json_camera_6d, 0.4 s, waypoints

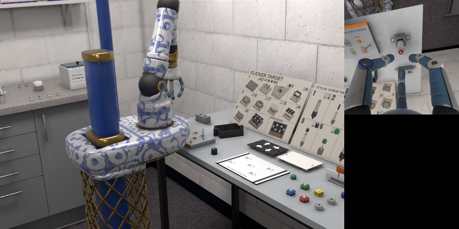R 8 -96 2120, 7 94 33, 13 -34 93, 38, tips 0 -27 146, 23 13 146, -24 14 147. Base. Camera 712, -5 -95 -29
{"arm": {"position": [0.008, -0.096, 2.120], "rotation": [-0.988, 0.023, 0.150, 0.134, -0.340, 0.931], "gripper": 0.038, "thumb": [0.000, -0.027, 0.146], "index": [0.023, 0.013, 0.146], "middle": [-0.024, 0.014, 0.147]}, "base": [0.000, 0.000, 0.000]}

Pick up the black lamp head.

{"arm": {"position": [0.156, -0.137, 2.170], "rotation": [-0.962, 0.194, 0.195, 0.030, -0.632, 0.775], "gripper": 0.039, "thumb": [0.000, -0.027, 0.146], "index": [0.024, 0.014, 0.147], "middle": [-0.025, 0.014, 0.147]}, "base": [0.000, 0.000, 0.000]}
